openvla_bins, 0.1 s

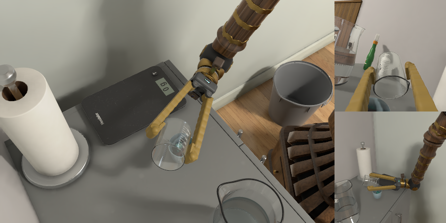R 12 75 803, -41 71 -57, -80 -58 -15, 86. Camera 844, -1 -55 -83

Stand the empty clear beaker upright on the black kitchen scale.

124 122 129 140 123 126 138
